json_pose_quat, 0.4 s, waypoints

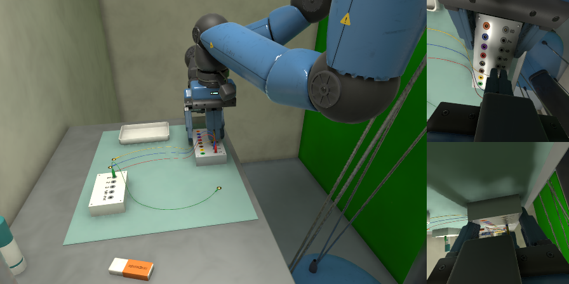R 445 41 26, -48 54 -69, -74 -67 -1, 70. L 401 70 56, 1 0 -100, -74 -67 0, 4. Base. Camera 54 569 374, 50 -71 -49, -82 -57 -1
{"right": {"position": [0.445, 0.041, 0.026], "rotation": [0.160, -0.842, 0.371, 0.357], "gripper": 0.070}, "left": {"position": [0.401, 0.070, 0.056], "rotation": [0.001, 0.915, -0.403, 0.003], "gripper": 0.004}, "base": [0.000, 0.000, 0.000]}

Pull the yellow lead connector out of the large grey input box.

{"right": {"position": [0.445, 0.041, 0.023], "rotation": [0.161, -0.842, 0.373, 0.357], "gripper": 0.055}, "left": {"position": [0.402, 0.069, 0.086], "rotation": [0.001, 0.915, -0.403, 0.002], "gripper": 0.000}}
